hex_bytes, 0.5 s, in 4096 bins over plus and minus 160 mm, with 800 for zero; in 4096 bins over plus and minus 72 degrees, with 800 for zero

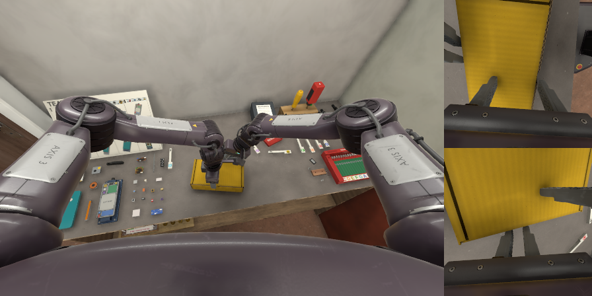R 21 724 402, -42 91 2, -91 -42 4, 16. L -32 707 302, 0 100 0, -7 1 -100, 70. Base. Head 0 57. Camera 1580, 0 84 54, 100 0 0

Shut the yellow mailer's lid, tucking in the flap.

78B7C057D7B979D84DBE87A27DE6AE803835800BAE800800800800800
